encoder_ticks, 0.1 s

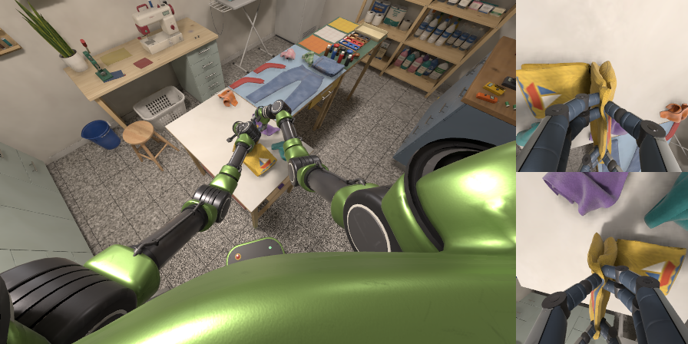R joints 5 34 55 49 -54 122, 754 -178 1016, 17 24 -96, -76 -58 -28, 0, tips 0 -8 145, 12 8 145, -12 7 147. L joints -34 34 54 -50 -58 -105, 697 -73 1016, 29 1 -96, 88 39 27, 1, tips 0 11 144, 12 -8 146, -12 -6 147. Torso joints 806. Base. Head -14 63. Camera 97 -17 1791, 44 -11 -89, -25 -97 0
2105,2432,2674,2600,1429,3436,0,0,-8,145,12,8,145,-12,7,147,1666,2438,2665,1477,1386,855,1,0,11,144,12,-8,146,-12,-6,147,806,0,0,2048,1885,2765

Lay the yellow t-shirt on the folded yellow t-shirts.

2117,2404,2694,2615,1425,3419,0,0,17,130,12,-10,137,-12,-17,135,1647,2421,2663,1450,1387,892,0,0,-14,131,12,12,136,-12,16,135,806,0,0,2048,1884,2765
